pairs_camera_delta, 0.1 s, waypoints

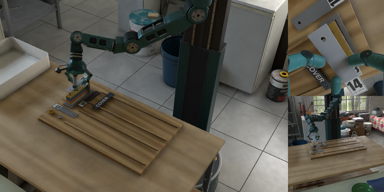R -329 -52 1940, -3 77 64, 6 -64 77, 40, tips 0 -28 135, 26 15 137, -23 13 136. Base. Camera 1326, 3 -77 -64

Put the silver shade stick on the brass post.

position x=-5 y=-2 z=+9 rotation rx=+0.0 ry=+0.1 rz=+0.0 grip=-14 thumb thumb_x=+0 thumb_y=+1 thumb_z=+0 index index_x=-7 index_y=-4 index_z=-4 middle middle_x=+4 middle_y=-2 middle_z=-2 | base forward=+0 left=+0 turn_left=+0.0
